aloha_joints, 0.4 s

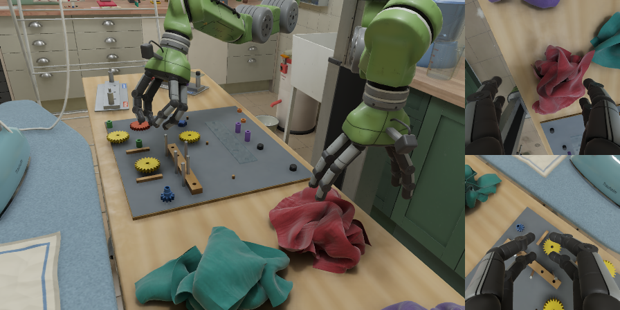R joints -35 36 40 35 32 -97 115, 648 206 142, 39 31 -87, 63 -78 0, 21, tips 18 -19 147, 18 19 147, -18 19 147, -18 -19 147. L joints 49 -6 92 28 117 151 -130, 377 536 122, 0 0 -100, 95 -32 0, 126, tips 18 74 147, 18 -74 147, -18 -74 147, -18 74 147. Torso joints 700. Base. Camera 787 893 454, -37 -79 -49, -91 40 4
[0.852, -0.097, 1.604, 0.485, 2.050, 2.633, -2.267, 1.00, 0.018, 0.074, 0.147, 0.018, -0.074, 0.147, -0.018, -0.074, 0.147, -0.018, 0.074, 0.147, -0.605, 0.628, 0.702, 0.610, 0.550, -1.695, 2.014, 0.17, 0.018, -0.019, 0.147, 0.018, 0.019, 0.147, -0.018, 0.019, 0.147, -0.018, -0.019, 0.147, 0.700, 0.000, 0.000, 0.000]

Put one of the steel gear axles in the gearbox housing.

[0.851, -0.098, 1.603, 0.486, 2.050, 2.633, -2.266, 1.00, 0.018, 0.074, 0.147, 0.018, -0.074, 0.147, -0.018, -0.074, 0.147, -0.018, 0.074, 0.147, -0.699, 0.651, 0.619, 0.610, 0.465, -1.513, 1.975, 0.18, 0.018, -0.019, 0.146, 0.018, 0.019, 0.147, -0.018, 0.019, 0.147, -0.018, -0.019, 0.147, 0.700, 0.000, 0.000, 0.000]
